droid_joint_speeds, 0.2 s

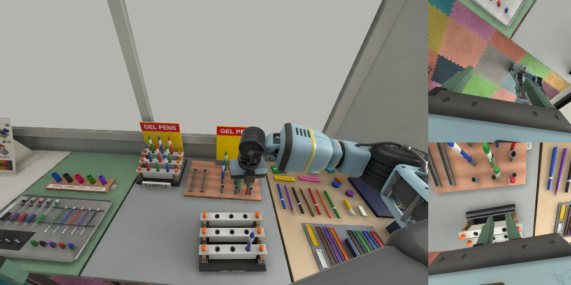R joints 86 47 -83 105 -105 88 -109, 464 -234 168, 7 -2 -100, -22 -98 1, 25. L joints 108 83 -98 128 -91 88 -135, 327 382 236, 1 1 -100, 0 -100 -1, 110. Torso joints 501. Base. Head -16 36. Camera 119 -24 648, 78 -22 -59, -27 -96 0

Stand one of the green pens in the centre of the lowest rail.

[0.08, -0.25, 0.04, -0.86, -0.03, -0.15, -0.70, 0.77, 0.00, 0.00, 0.00, 0.00, 0.00, 0.00, 0.00, 0.00, 0.000, 0.000, 0.000, 0.00, 0.00, 0.00]
